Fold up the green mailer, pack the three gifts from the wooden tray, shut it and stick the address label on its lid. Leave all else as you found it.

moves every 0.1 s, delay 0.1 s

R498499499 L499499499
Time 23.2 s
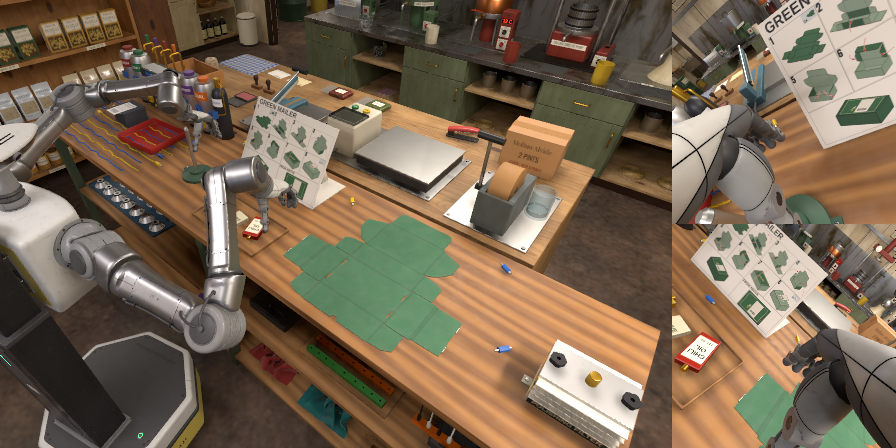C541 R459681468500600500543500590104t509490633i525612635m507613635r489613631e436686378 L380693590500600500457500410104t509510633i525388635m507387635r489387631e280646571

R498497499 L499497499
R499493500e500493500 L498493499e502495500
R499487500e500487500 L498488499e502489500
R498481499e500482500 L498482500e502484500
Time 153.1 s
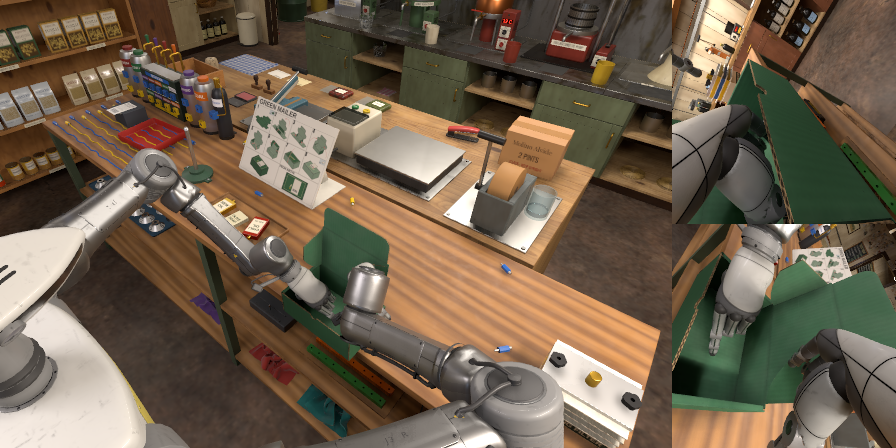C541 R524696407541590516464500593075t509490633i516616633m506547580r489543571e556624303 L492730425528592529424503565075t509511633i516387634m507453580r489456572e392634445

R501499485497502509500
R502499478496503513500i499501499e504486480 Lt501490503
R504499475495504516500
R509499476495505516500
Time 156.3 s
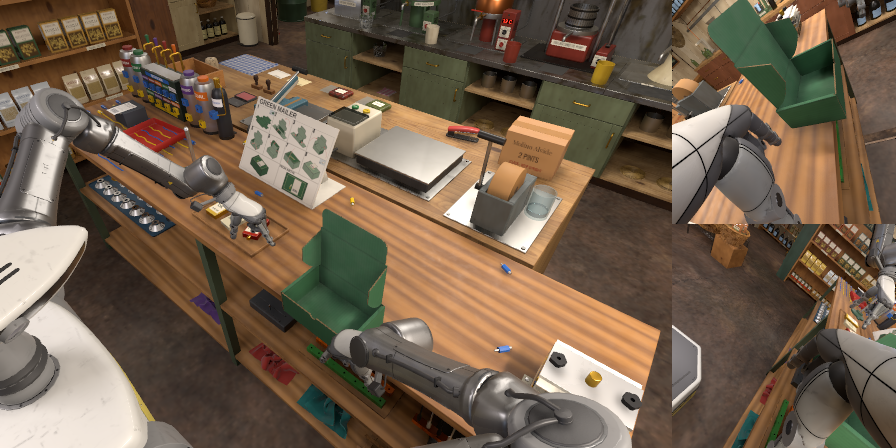C541 R507706363499600501418498557073t509490633i516612634m506547580r489543571e557606283 L442699462500600500401500517072t509510633i517390635m507453580r489456572e355597440

L499500499
R499499498 L499499498
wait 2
R500499498
hold
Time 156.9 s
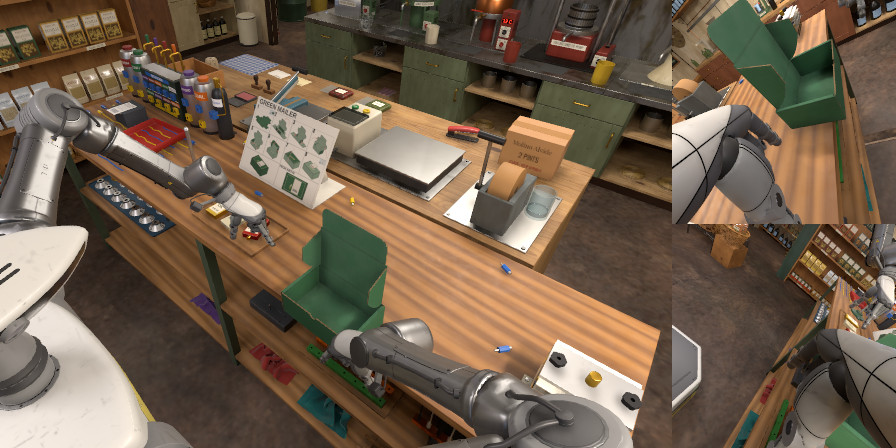C541 R507706363499600501418498557073t509490633i516612634m506547580r489543571e557606283 L442699461500600500401500517072t509510633i517390635m507453580r489456572e354597440

hold
R499500499 Lm500500502
Li503497499m499498516r500502508
Li506497500m498483539r499495534
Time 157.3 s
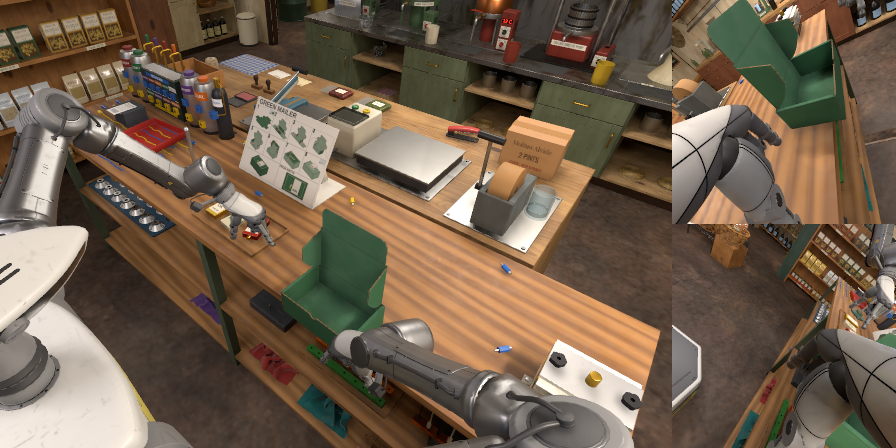C541 R508706362499600501418498557073t509490633i516612634m506547580r489543571e557606283 L442699461500600500401500517072t509510633i517390635m507453582r489457572e354597440

Li507497500m499449549r498469554
Lm501446535r498439548
Lm502460512r499444524
Li501499500m501479501r502467504
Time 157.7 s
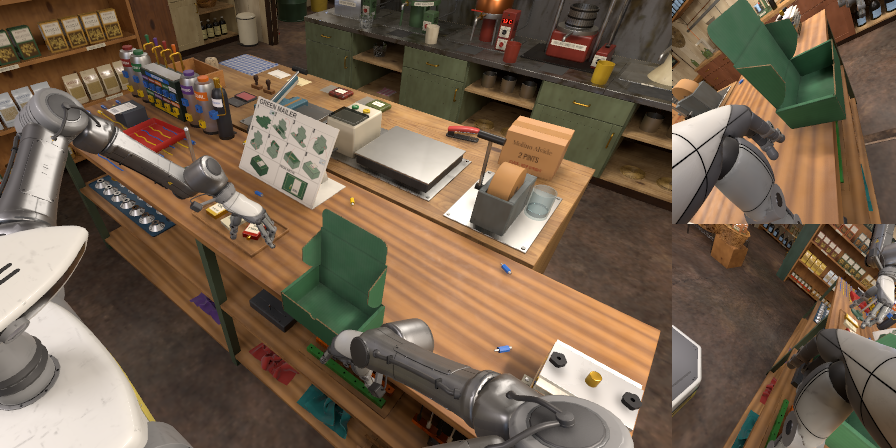C541 R508706362499600501418498557073t509490633i516612634m506547580r489543571e557606283 L442699461500600500401500517100t509510633i524389635m506398636r487404633e354597440

Lm500489500r502483498
hold
B501504498
B502514494
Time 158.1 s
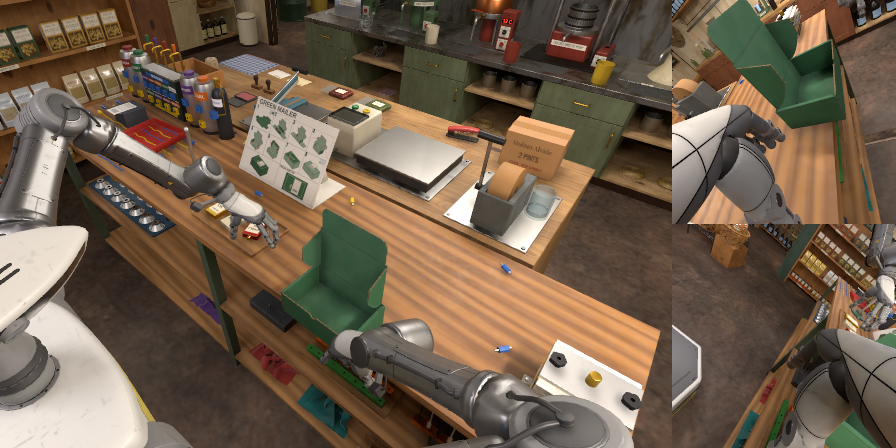C541 R508706362499600501418498557073t509490633i516612634m506547580r489543571e557606283 L442699461500600500401500517104t509510633i525388635m506388636r489387632e354597440

B505527489
B508539485
B510548481
B511556478
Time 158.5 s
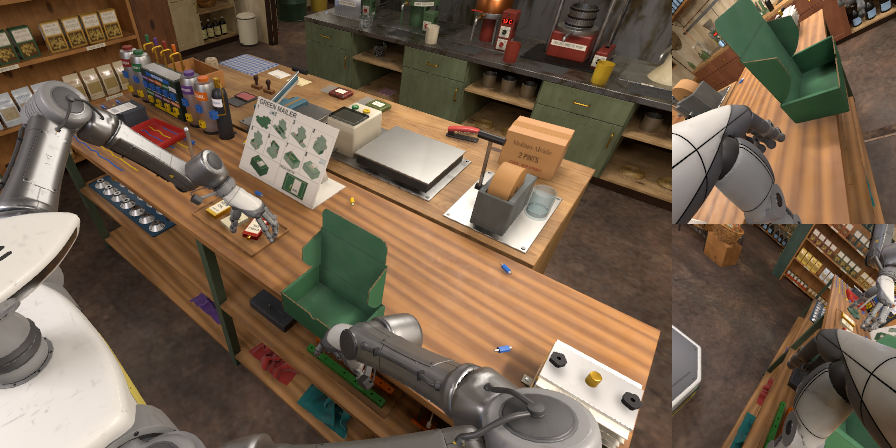C541 R502706368499600501420498560073t509490633i516612634m506547580r489543571e550606287 L440699469500600500402500520104t509510633i525388635m506388636r489387631e352597449

B513561475
B514565474
B513564474
B512561475
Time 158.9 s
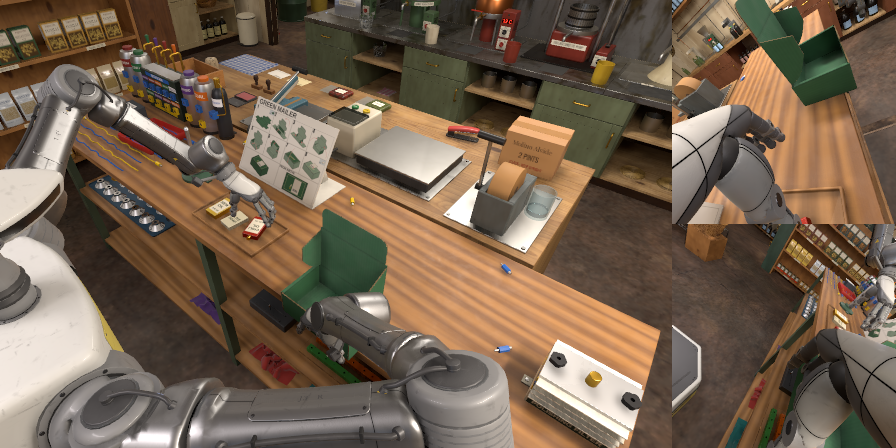C541 R491706382499600501424498565073t509490633i516612634m506547580r489543571e534606296 L436699488500600500404500528104t509510633i525388635m506388636r489387631e347597473

B512555477
B510547481
B507537486
B505526490
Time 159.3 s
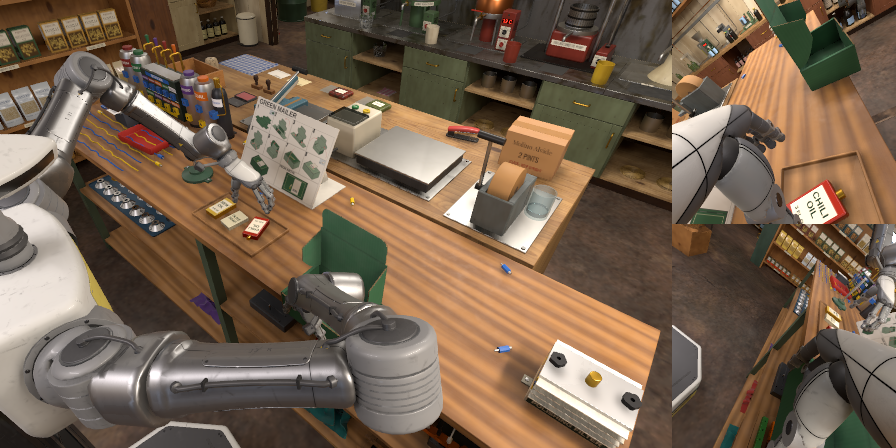C541 R481706396499600501429499570073t509490633i516612634m506547580r489543571e516606308 L433700505500600500406501534104t509510633i525388635m506388636r489387631e344597499

B503513494
hold
hold
hold
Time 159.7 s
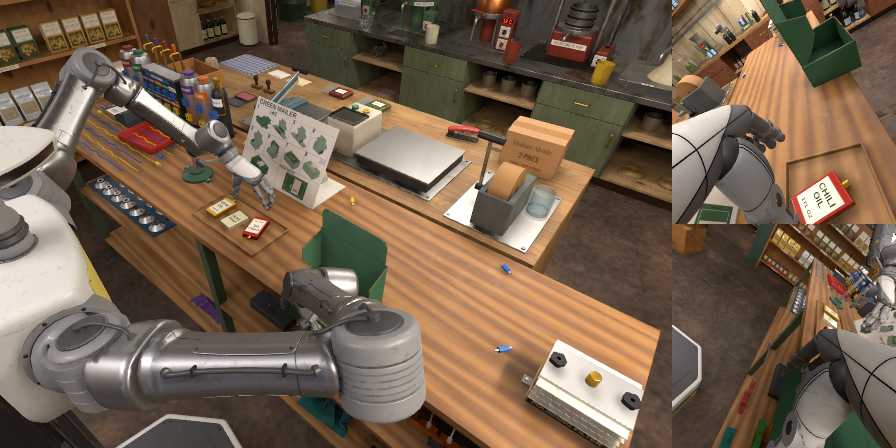C541 R480706397499600501430498571073t509490633i516612634m506547580r489543571e514606309 L434699506500600500406500535104t509510633i525388635m506388636r489387631e344596502

hold
hold
hold
hold
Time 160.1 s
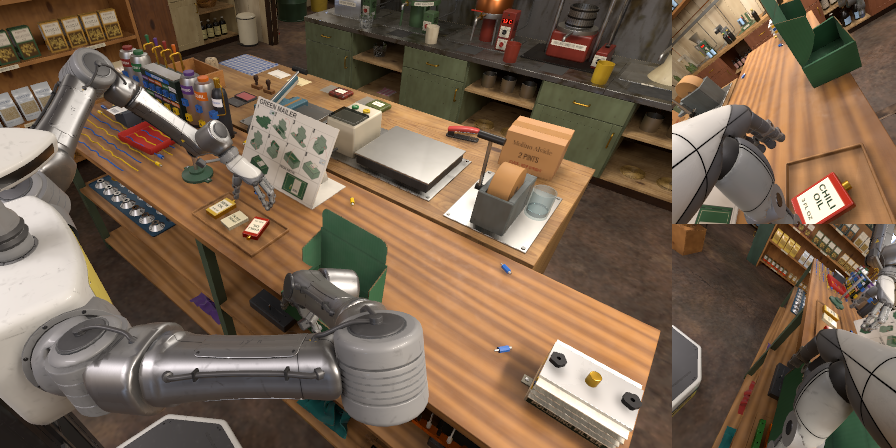C541 R480706397499600501430498571073t509490633i516612634m506547580r489543571e514606310 L434699507500600500406500535104t509510633i525388635m506388636r489387631e344597502

hold
R501503500 L499512498t500497501i500502501e502513504
R502508502 L498527498500499500500t501494501i500505501m500504500r500504500e502528508
R503514504500499500500 L497542499t501491501i500508501m500508500r500507500e501539510
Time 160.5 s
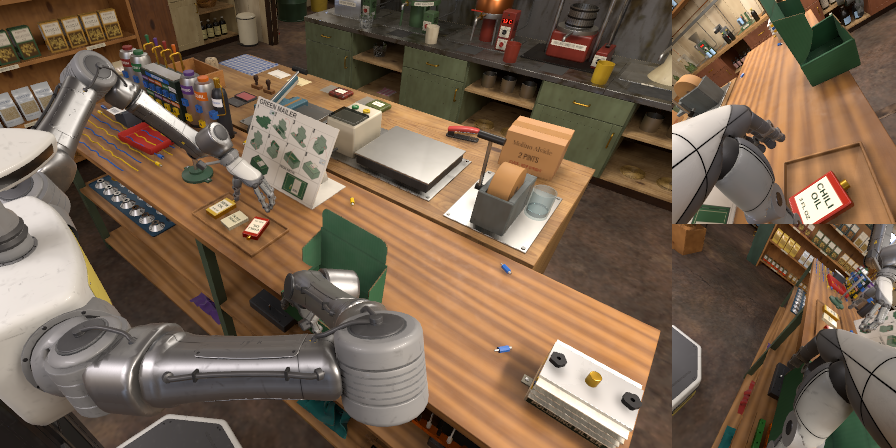C541 R480707398499600501430498571073t509490633i516612634m506547580r489543571e514606310 L434703506500600500406500535104t509508634i525389635m506388636r489387631e344598502

R505516505 L497547499500498500500t502490500i500508500m500510500r500510500e502543510
R505517505500499500500 L497543498t501493500i500503498m500510500r500510500e505536507
R505516504 L498532498t500498500m500505500r500504500e506527504
R504514502 L499524498t500500499i500494499m501500500r500503500e504524503
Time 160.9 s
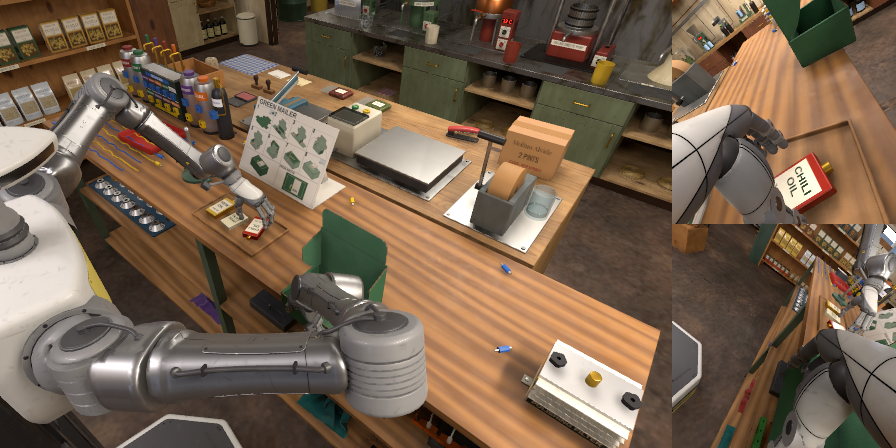C541 R482714400499600501429498570073t509490633i516612634m506547580r489543571e516611314 L433721506500600499406500533081t511497634i524400636m506400636r489399631e344613506

R503509501 L500519498t500488500i500501501m500503500
R501504500 L500511499t500501500i500502500m500501500r500501500
R499501500500499500500 Lt500501500m500502500r500501500
R499500499 Li500501499
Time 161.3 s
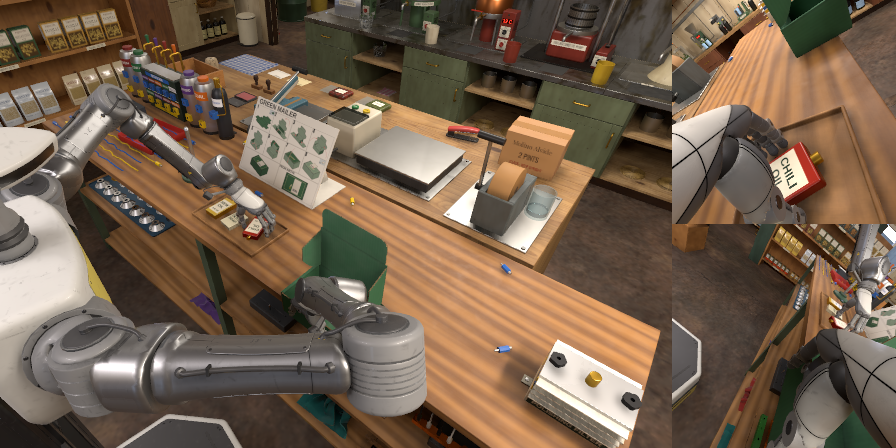C541 R484717401498600501428498570073t509490633i516612634m506547580r489543571e516615316 L433728506500600500406500533078t511495634i524400636m506402636r489401631e345621507

Lt500493500i500501500m500502500
Lt501480499i500508501m500506499
L499499499t500502500i500501500m500499500
hold
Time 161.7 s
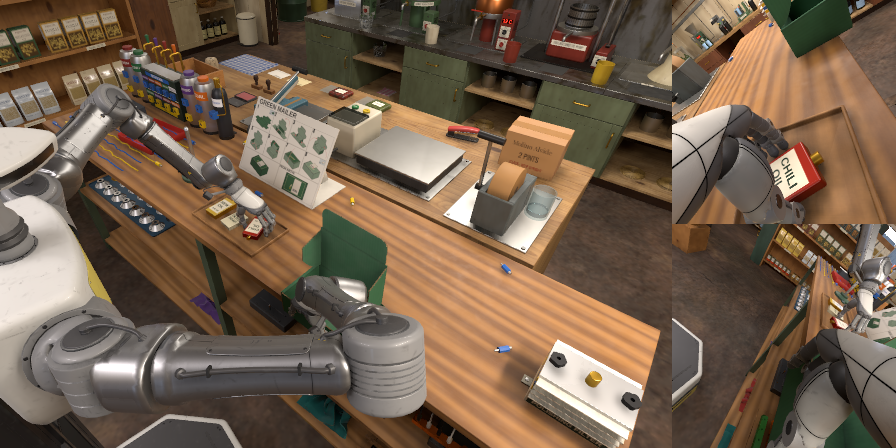C541 R484718401498600501428498569073t509490633i516612634m506547580r489543571e516615316 L433728506500600500406500533063t513484634i524405636m507405635r489401631e345621507

R501499502 Lt499504500i500499499m500503500r500503500
R505499506 Lt500502500i500503500m500505500r500505500
R510499511 Lt500502500i500505500m500505500
R513499515 Li500505500m500505500r500505500
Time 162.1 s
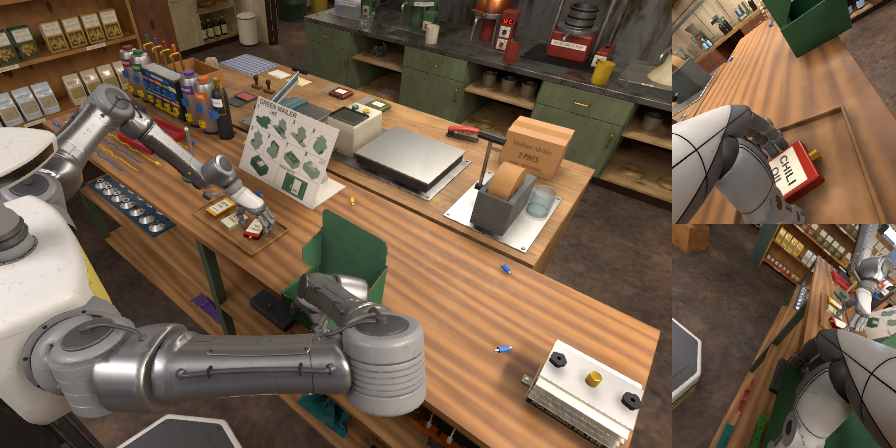C541 R485718403498600501428498569073t509490633i516612634m506547580r489543571e516616317 L433728506500600500406500533070t512492634i524405636m507407635r489405631e345621507

R515499517 Li500504500m500505500r500505500
R517499519501499500500 Lt500502500i500505500m500505500r500505500
R517499519e501510516 Li501505500m500505500r500505500
R516500517 Li501505500m500501500r500505500
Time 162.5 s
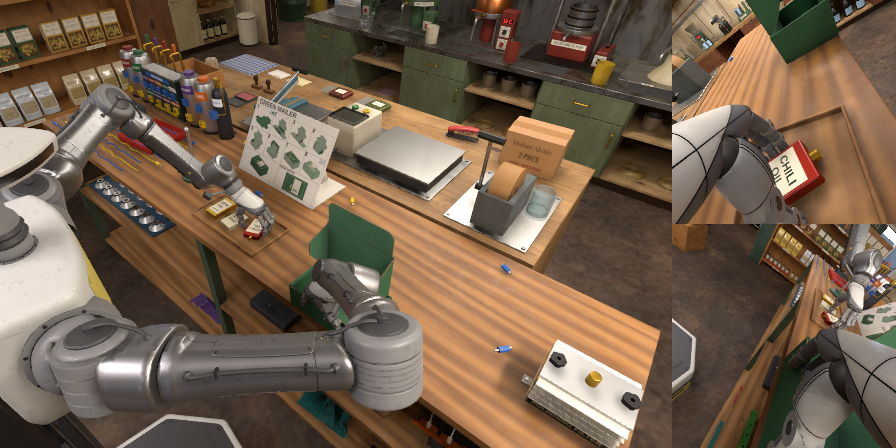C541 R492717411498600501427498569073t509490633i516612634m506547580r489543571e517620320 L433728506500600500406500533068t511495634i524411635m507413635r489411631e345621507

R511499513500499499500 Lt500502500i500505500m500499500r500505500
R505499505 Li500505500r499505500
Li500505500r499505500
Lt500502500i500505500r500505500
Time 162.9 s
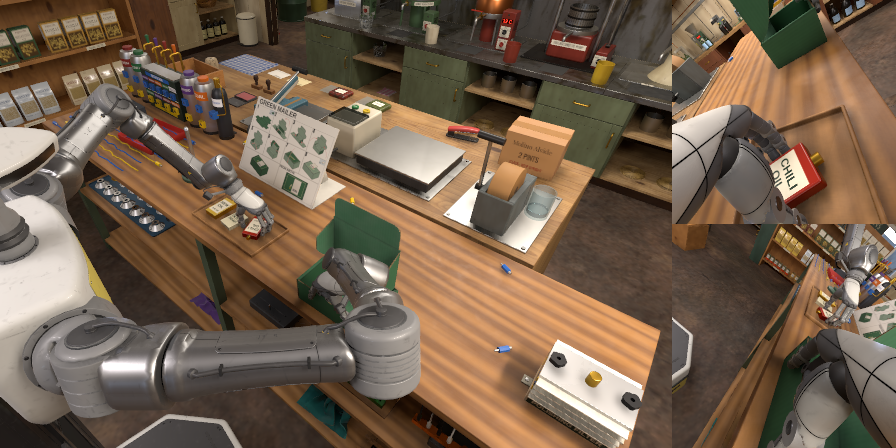C541 R496718415498600501427498568073t509490633i516612634m506547580r489543571e517622325 L433728506500600500406500533066t511497634i525417636m507413635r489417631e345621507

Li500505500r500505500
Li500506500r500505500
Lt500502500i500506500r500505500
Li500506500r500506500
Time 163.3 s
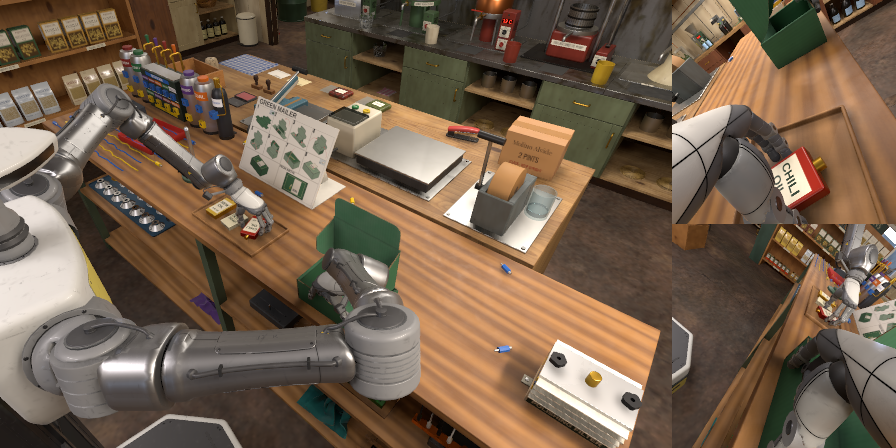C541 R496718415499600501427498568073t509490633i516612634m506547580r489543571e517622325 L433728506500600500406500533065t510499634i525424636m507412635r488424632e345621507

Lt500502500i500506500r500506500
Lt500502500i500506500r500506500
Li500506500r500506500
Lt500502500i500506500r500506500
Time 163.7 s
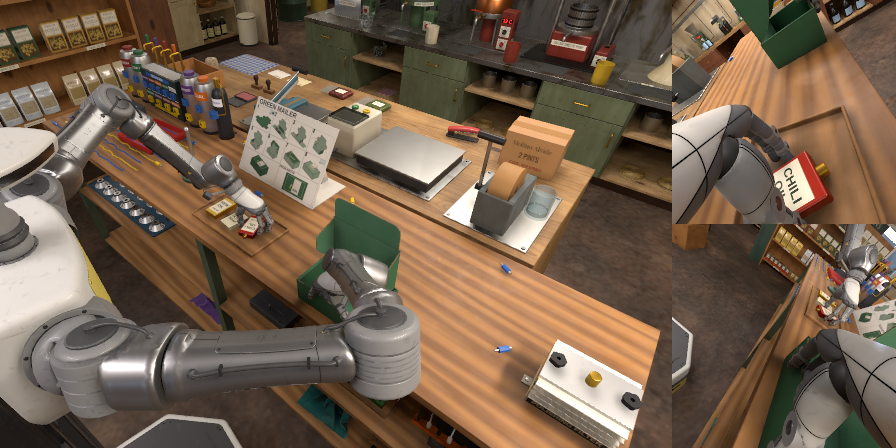C541 R496718415499600501427498568073t509490633i516612634m506547580r489543571e517622325 L433728506500600500406500533064t510502634i525431636m507412635r489431632e345621507

Li500502500r500497500
Lt500496500i499501499m500501499
Lt500497500i500499500m500501500r500498500
Lt500499500i500499500m500499500r500502500
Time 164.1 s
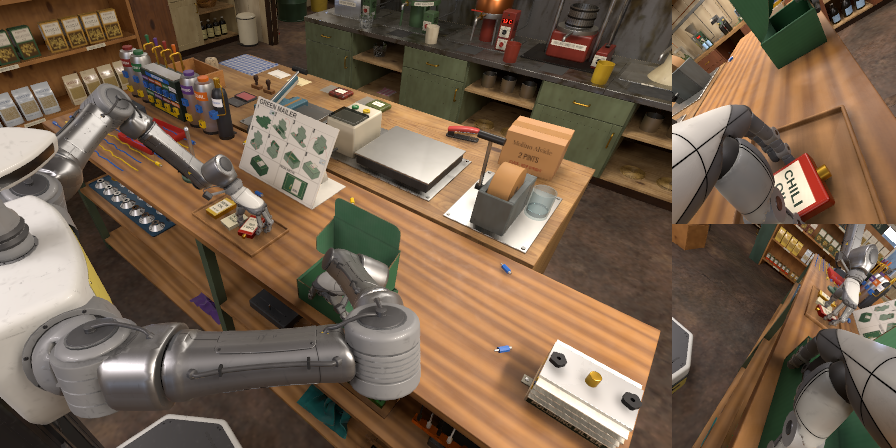C541 R496718415499600501427498568073t509490633i516612634m506547580r489543571e517622325 L433728506500600500406500533064t510503634i525432636m507413635r488429632e345621507

Lt500501500
Lm500499500
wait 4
L500498499
hold
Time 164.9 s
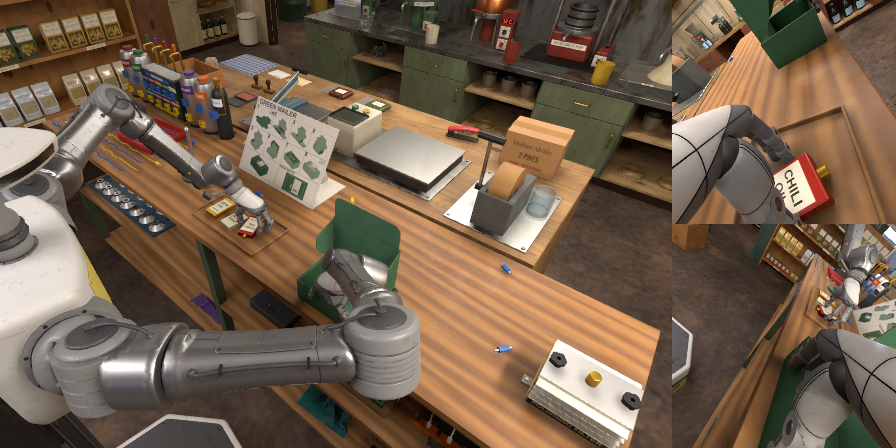C541 R496718415499600501427498568073t509490633i516612634m506547580r489543571e517622325 L433728506500600500406500533066t510504634i525432636m507412635r489432632e345621507

hold
hold
Lt502489501i498496500m500498500r500497499
Lr501496500
Lt502488500r501496500
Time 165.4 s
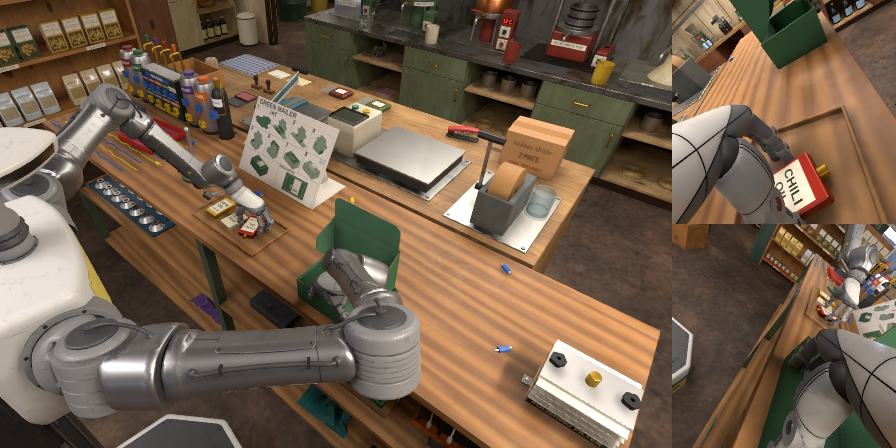C541 R496718415499600501427498568073t509490633i516612634m506547580r489543571e517622325 L433728506500600500406500533062t511498634i524428636m507411635r489429631e345621507

Lt502487500i499497500r501495500
Lt502485499i500497499
Lt503482499i500497499r500497499
Lt503482498i501497499r499496499
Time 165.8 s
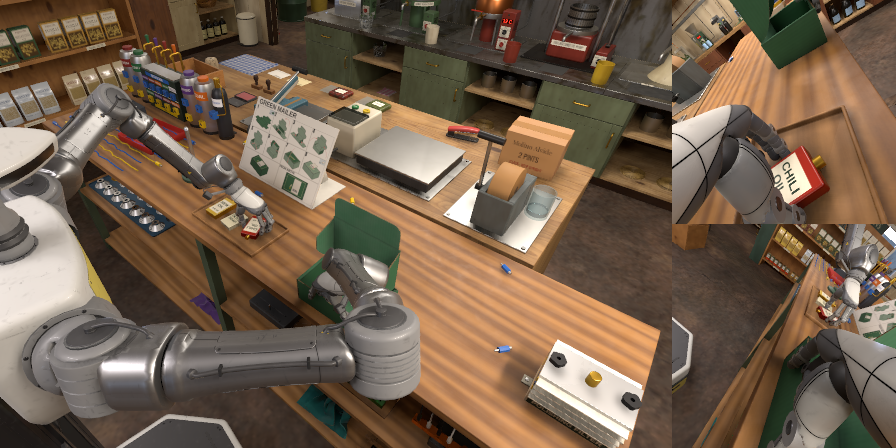C541 R496718415499600501427498568073t509490633i516612634m506547580r489543571e517622325 L433728506500600500406500533058t512489634i523420636m507410635r490421632e345621507

Lt503484499i501497499r498496499
Lt502488499i502497499r498495500
hold
hold
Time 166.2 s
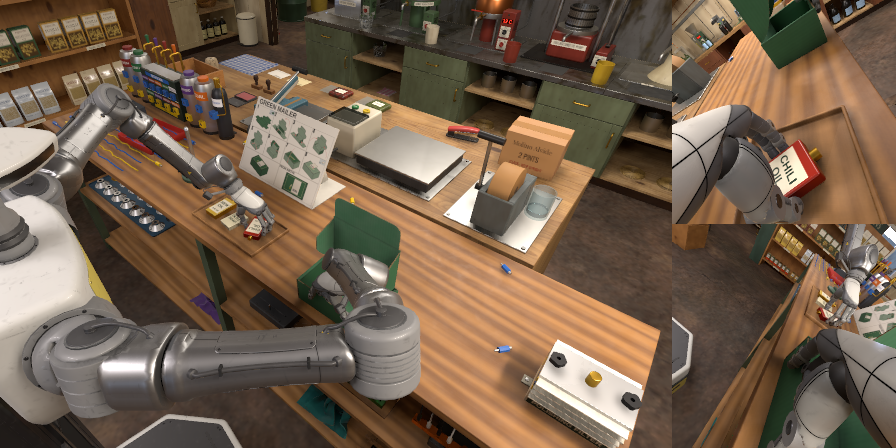C541 R496718415499600501427498568073t509490633i516612634m506547580r489543571e517622325 L433728506500600500406500533054t513481634i525412635m507410635r488413631e345621507

Lt500501500i499500500m500503500r501500500
Lm500505500
Lm500505500
Lt500497500i500502500m500499500
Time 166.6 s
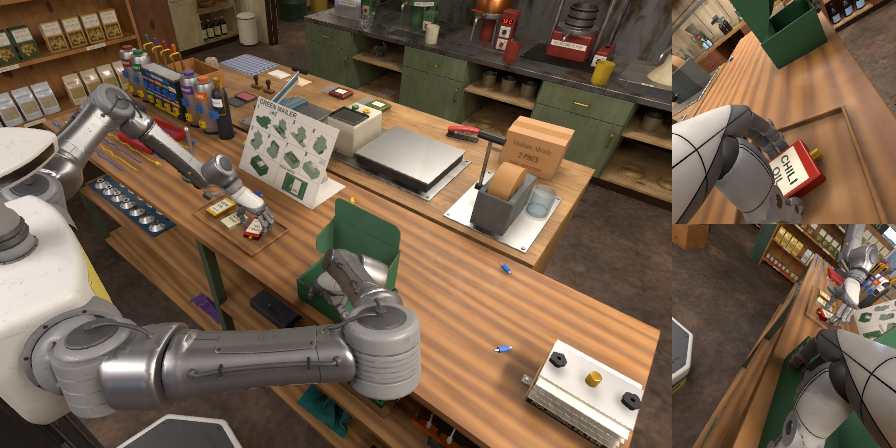C541 R496718415499600501427498568073t509490633i516612634m506547580r489543571e517622325 L433728506500600500406500533055t513483634i525411635m507413635r488413631e345621507

Lt501489499i500505500m500501500r500501500
Lt501483498i500509500m500503500r500502500
Lt501483497i499510499m500505499r500503500
Lt501483497i499511499m500506499
Lt501483497
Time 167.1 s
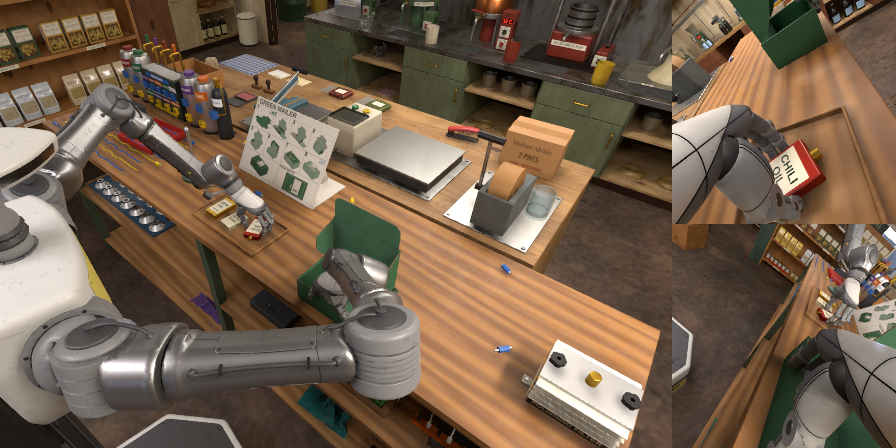C541 R496718415499600501427498568073t509490633i516612634m506547580r489543571e517622325 L433728506500600500406500533051t514480634i524413635m507413635r488413632e345621507

Lt501483497
Lt501483497
R496496494 L499493499t501483497
R489490486 L499483499t501483497
R496483477500502500500 L500470498t501483497
R513480468501507500500 L500457497t501483497
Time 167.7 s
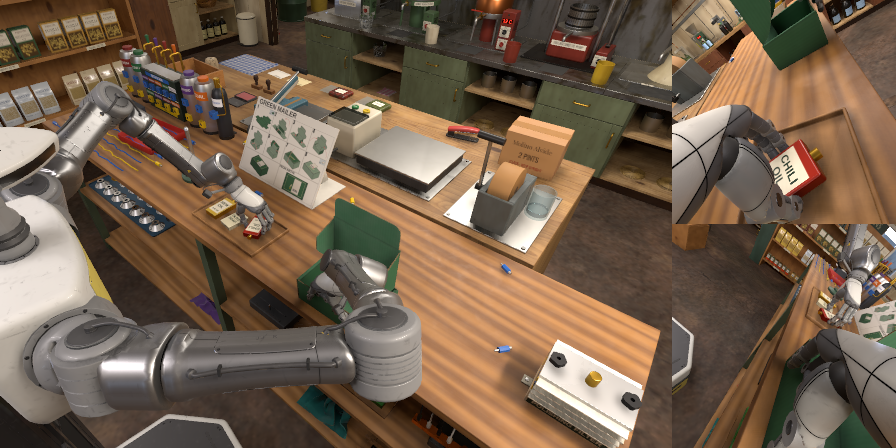C541 R494716413499600501427498568073t509490633i516612634m506547580r489543571e517620322 L433725507500600500406500533051t513480634i524413635m507413635r488413632e344619507

R530480465501511501500e495489459 L503451491500497500500t501483497
R539482465501513501500e493490460 L508453481500492500500t501483497
R542483467501513501500e492493462 L513465469500488501500t501483497r500503499
R542483468501513501500e492496467 L517480461500484501500t501483497
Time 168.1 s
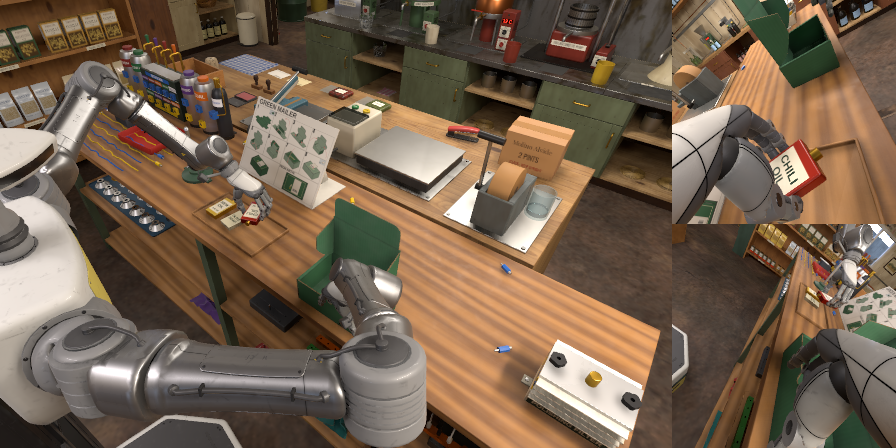C541 R507707398498600503439496579073t509490633i516612634m506547580r489543571e514614301 L435705501501600500403501525051t513481634i524413635m507413635r488414632e344599503

R541484468501513501500e491495470 L519492456500482500500t501483497
R541484469501514501500e491495474 L519497455500481500500t501483497
R541483469501513500500e491495477 L519497455500481500500t501483497
R541482468501513500500e491496478 L518498454500481500500t501483497e538498494
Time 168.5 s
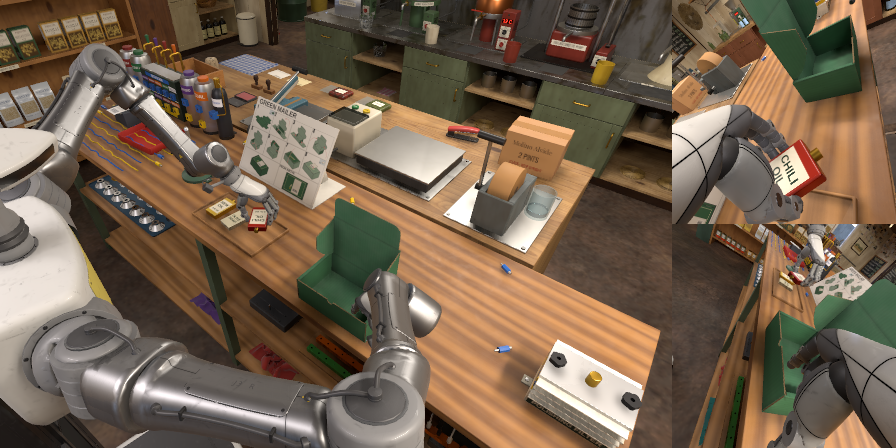C541 R525700386498600506455494589073t509490633i516612634m506547580r489543571e510611288 L443702483500600500400500499051t513481634i524413635m507413635r488414631e358591499

R541482468501513501500e492497481 L518498454500482499500t501483497e534511497
R540483469501513501500e493497485 L517499455501482500500t501483497r500502500e534519499
R535485473501512500500 L519498455501481500500t501483497e542519495
R528487479501510500500 L520498455500481500500t501483497e552512486
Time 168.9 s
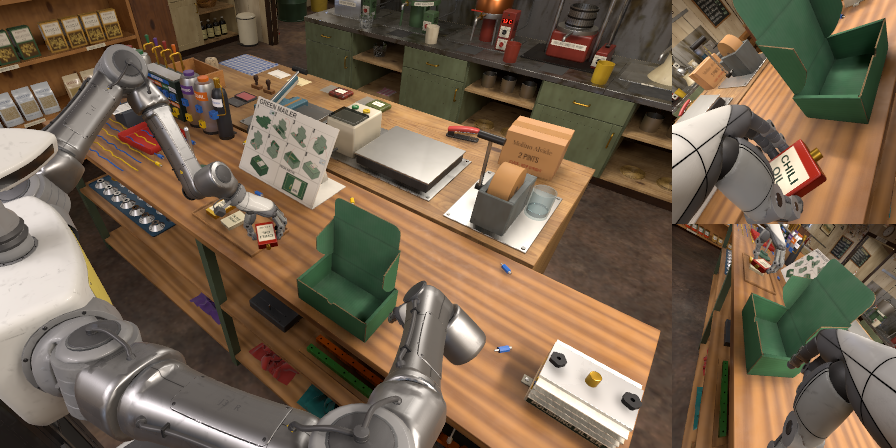C541 R541694374497600508471492595073t509490633i516612634m506547580r489543571e507610282 L451702467500600500403500475051t513481634i524413635m507413635r488414631e369594498

R518491485500506500500 L523498455500482499500t501483497e560505476
R507496493 L528498454500482499500t501483497e565502467
L532498455500483500500t501483497e563502461
R498499501 L535498458500484500500t501483497e559503456
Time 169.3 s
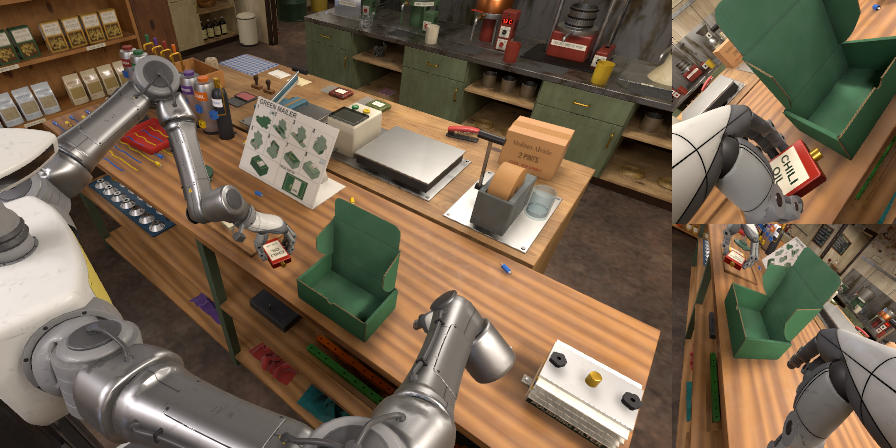C541 R550691367498600509480491598073t509490633i516612634m506547580r489543571e505609279 L463701445500600500415499447051t513481634i524413635m507413635r488414631e399597486

L538498461501486499500t500483497e552504456
L541498463501488499500t500483497e547505454
L543499466500488500500t500483497e541507455
L545499470500489499500t500483497e536510456
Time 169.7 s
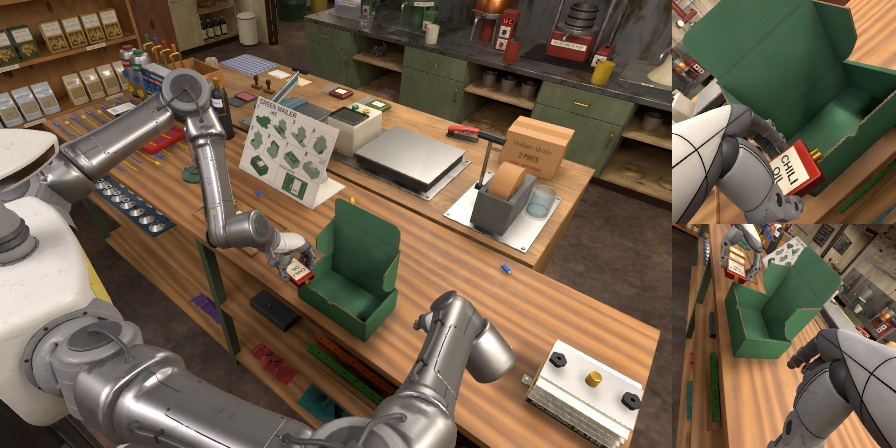C541 R550691368498600509480491598073t509490633i516612634m506547580r489543571e505609279 L480701429499600500428500430051t513481634i524413635m507413635r488414631e420599467

L547499482500491499500t500483497e528513464
L550501499500494499500t500483497e520517475
L545509512500497499500t500483497e515522484
L535521518t500483497
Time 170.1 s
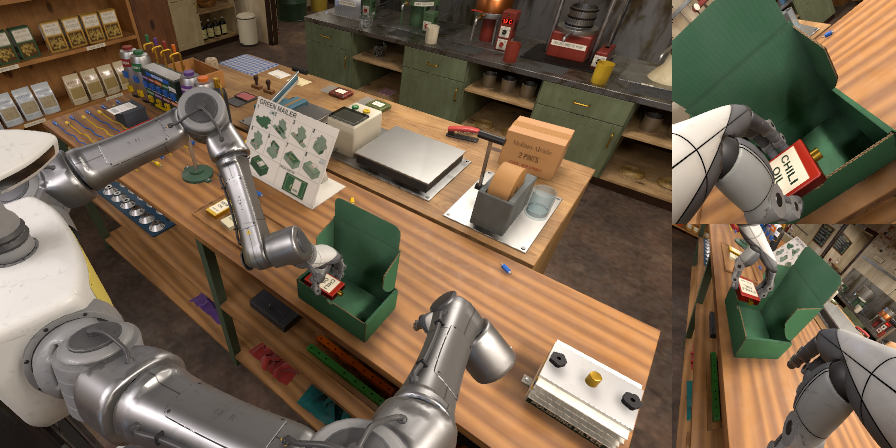C541 R550691367498600509480491598073t509490633i516612634m506547580r489543571e505609279 L499702423499600500437499423051t513481634i524413635m507413635r488414631e428603457

L521532515t500483497
L508541509t500483497
L501540503t500483497e506534496
L498533502t500483497e504527496
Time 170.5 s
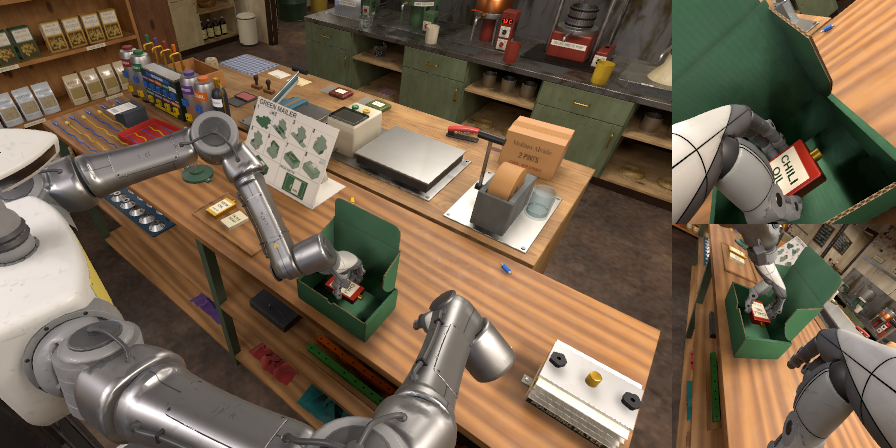C541 R550691368498600509480491598073t509490633i516612634m506547580r489543571e505609279 L510717428499600500438499422051t513481634i524413635m507413635r488414631e433619453

L498525501t500483497e503521496
L498519501t500483497
L499511501t500483497
Lt500483497
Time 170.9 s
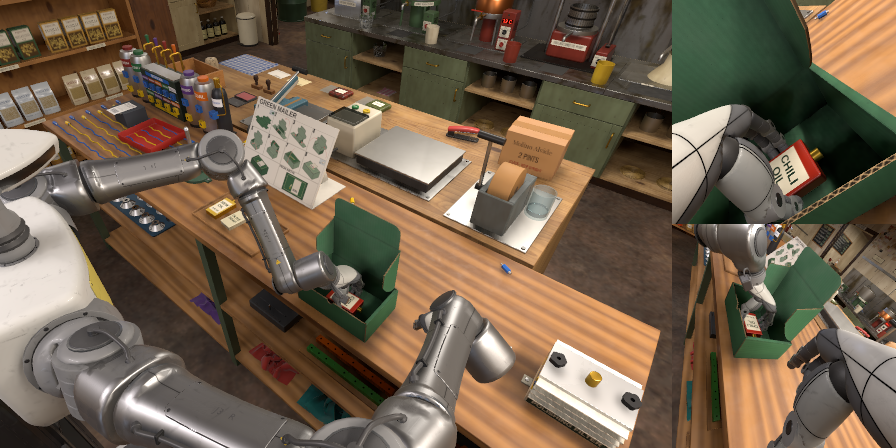C541 R550691368498600509480491598073t509490633i516612634m506547580r489543571e505609279 L510727428499600500437500422051t513481634i524413635m507413635r488414631e433626452

L498500501t500483497
Lt500483497
Lt500483497
Lt500483497i500510499
Lt500483497
R498498501 L498498502t500483497
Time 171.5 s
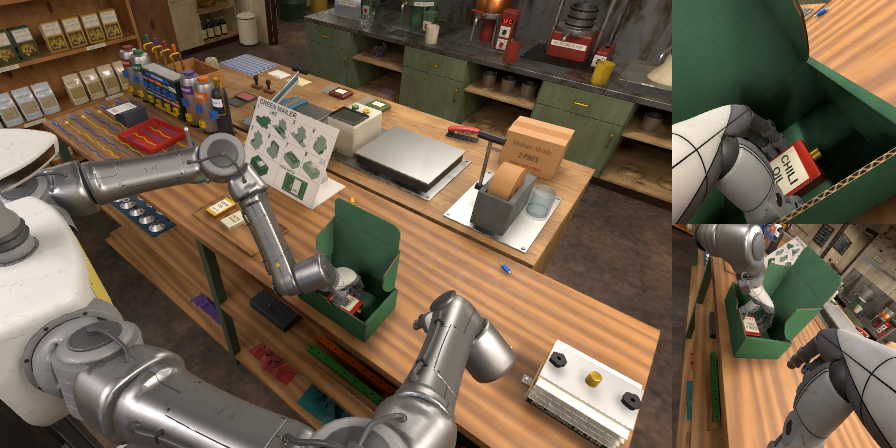C541 R550691368498600509480491598073t509490633i516612634m506547580r489543571e505609279 L509728429500600500437500422051t513481634i525413635m507413635r488414631e433626452

Lt500483497
L498499501t500483497
R498498501 Lt500483497
Lt500483497
Lt500487498i499507499m500504499
